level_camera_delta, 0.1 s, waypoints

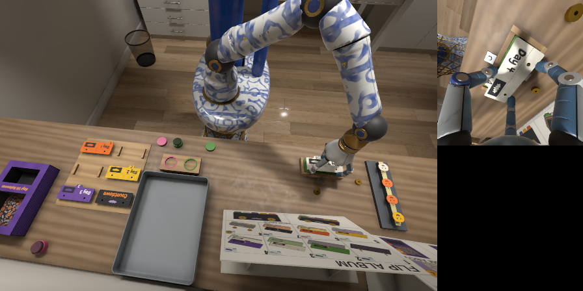R 379 696 289, -1 100 0, -12 0 -99, 79, tips 0 -33 147, 46 29 146, -46 29 146. Base. Camera 746, -2 88 48, 100 2 0

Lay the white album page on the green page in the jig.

R499510500501499499485t500506498i501498500m500497500 B500500500
